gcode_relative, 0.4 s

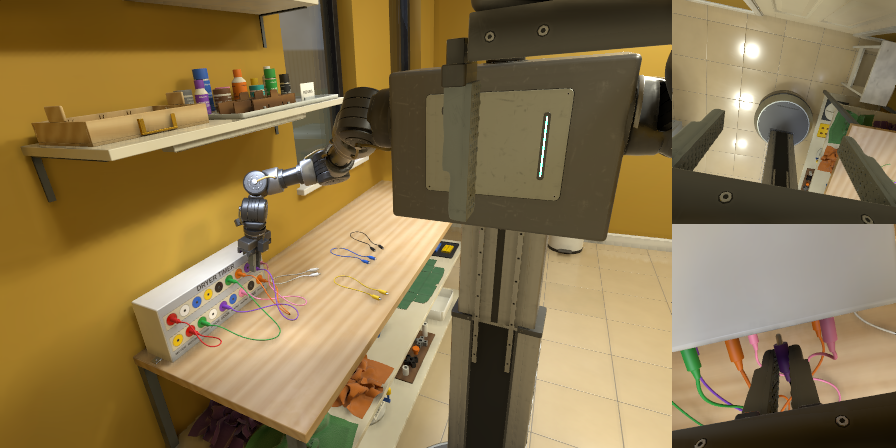R 2 -735 135, 1 -20 -98, -100 -4 0, 11. L 574 126 642, 0 0 -100, 0 -100 0, 110. Base. Camera 792 119 717, -77 -51 -38, -52 85 -8

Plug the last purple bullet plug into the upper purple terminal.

T1 G91 G1 X-0.4 Y-0.4 Z-1.5 A0.0 B0.0 C0.0 S0.3
